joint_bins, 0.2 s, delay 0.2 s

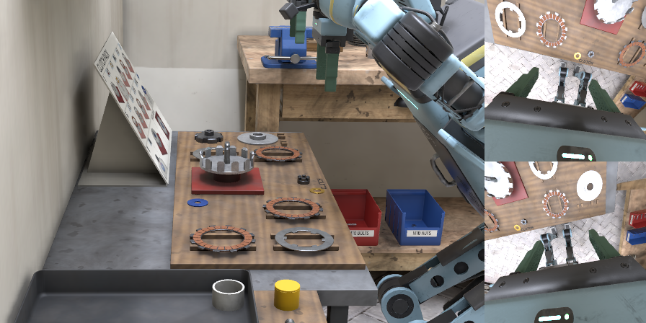R joints 161 36 -80 102 -54 111 -105, 416 -158 1079, 0 0 -100, 1 -100 0, 86. L joints 161 39 -84 110 127 -106 78, 399 161 1045, 0 0 -100, 0 -100 0, 96. Torso joints 254. Base. Camera 667 1685 1374, -7 -95 -31, -100 6 3

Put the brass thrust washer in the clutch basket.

118 134 118 121 111 122 104 80 116 124 121 143 114 144 139 98 128 128 128 128
